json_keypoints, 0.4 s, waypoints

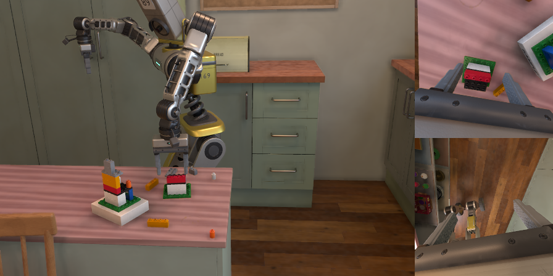R 388 -310 304, 0 0 -100, 0 -100 0, 110. L 198 535 110, 0 0 -100, 95 -30 0, 77. Base. Camera 484 1821 725, -28 -89 -36, -95 31 -3
{"right": {"points": [387.9, -310.0, 423.9, 388.1, -244.8, 304.0, 388.0, -374.8, 303.9]}, "left": {"points": [198.8, 535.2, 230.2, 244.8, 520.2, 110.1, 151.8, 549.4, 110.4]}, "base": [0.0, 0.0, 0.000]}

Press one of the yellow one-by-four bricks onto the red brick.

{"right": {"points": [388.7, -309.3, 423.5, 388.7, -244.2, 303.5, 388.7, -374.2, 303.5]}, "left": {"points": [270.4, 648.9, 198.1, 316.5, 629.0, 77.9, 223.6, 670.0, 78.3]}, "base": [-0.1, 0.0, 0.000]}
